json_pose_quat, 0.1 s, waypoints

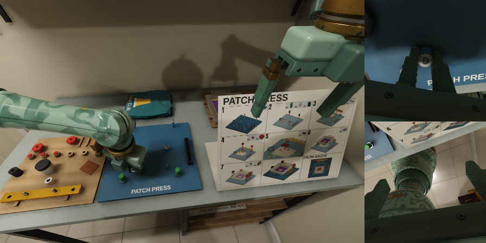R 374 -187 325, 0 -1 -100, 1 -100 1, 110. L 401 166 36, 0 0 -100, -25 -97 0, 19. Base. Camera 175 2 490, 71 1 -71, 2 -100 0
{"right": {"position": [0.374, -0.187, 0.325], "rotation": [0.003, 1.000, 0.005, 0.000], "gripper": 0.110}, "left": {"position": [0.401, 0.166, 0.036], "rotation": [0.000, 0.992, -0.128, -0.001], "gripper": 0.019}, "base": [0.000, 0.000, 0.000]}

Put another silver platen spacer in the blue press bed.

{"right": {"rotation": [0.000, 1.000, 0.000, -0.001]}, "left": {"position": [0.401, 0.166, 0.031], "rotation": [-0.004, 0.992, -0.127, -0.001], "gripper": 0.013}, "base": [0.000, 0.000, -0.001]}
